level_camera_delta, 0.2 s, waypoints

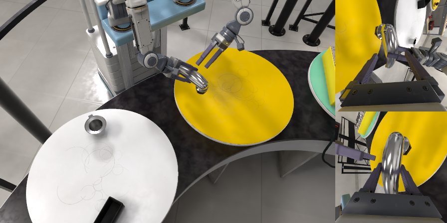R 118 835 696, 77 62 18, -44 71 -54, 51. L 164 782 714, -59 71 -39, -55 -71 -45, 80. Camera 1085, 1 86 52, 100 -1 0

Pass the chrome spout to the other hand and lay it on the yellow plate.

R500499500500500500490 L486515491
